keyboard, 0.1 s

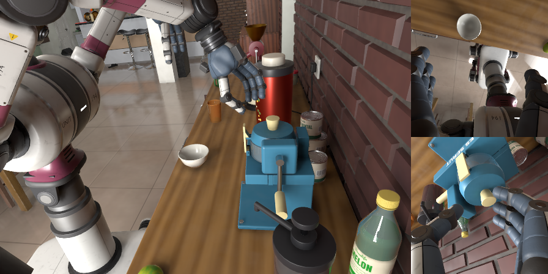R 74 251 623, 42 90 -11, 65 -21 73, 41, tips 0 -32 145, 23 27 146, 0 27 146, -23 27 146. L -119 151 822, 0 100 0, -3 0 -100, 126, tips 0 76 145, 23 -74 147, 0 -74 147, -23 -74 147. Camera 593, -6 48 88, 99 12 0

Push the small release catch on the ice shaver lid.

R> d7 f11 w4 e1 l1 x9 thumb 0 8 -2 index 0 -5 -1 middle 0 -5 -1 ring 0 -5 -1
